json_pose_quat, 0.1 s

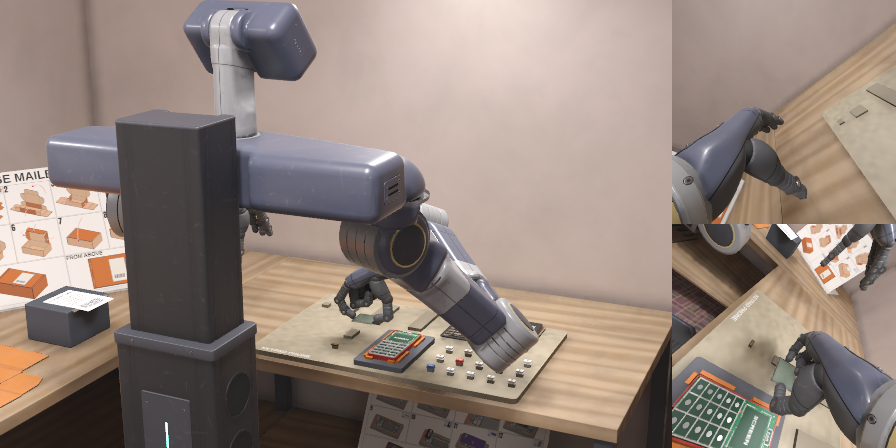R 447 -5 46, 2 0 -100, 1 100 0, 23, tips 17 21 106, 17 73 108, 6 44 65, -10 42 58, -22 41 53. L 467 252 161, 26 0 -97, -97 0 -26, 96, tips 15 12 123, 21 -106 124, 4 -106 125, -13 -107 122, -28 -104 102. Base. Camera -1191 -782 760, 86 44 -28, 45 -89 -2
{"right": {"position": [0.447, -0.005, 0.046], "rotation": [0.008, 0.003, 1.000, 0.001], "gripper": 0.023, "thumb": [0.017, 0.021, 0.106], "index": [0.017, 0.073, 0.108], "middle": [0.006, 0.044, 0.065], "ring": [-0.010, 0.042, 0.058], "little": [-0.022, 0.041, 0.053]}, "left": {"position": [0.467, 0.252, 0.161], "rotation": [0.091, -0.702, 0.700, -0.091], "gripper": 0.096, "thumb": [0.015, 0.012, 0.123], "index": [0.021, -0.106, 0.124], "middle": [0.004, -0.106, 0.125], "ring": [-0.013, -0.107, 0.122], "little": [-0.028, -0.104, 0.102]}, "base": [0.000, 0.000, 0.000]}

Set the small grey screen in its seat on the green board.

{"right": {"position": [0.442, -0.052, 0.047], "rotation": [0.021, 0.004, 1.000, -0.014], "gripper": 0.008, "thumb": [0.016, 0.024, 0.105], "index": [0.018, 0.068, 0.107], "ring": [-0.010, 0.041, 0.058], "little": [-0.021, 0.040, 0.054]}, "left": {"position": [0.467, 0.251, 0.161]}}
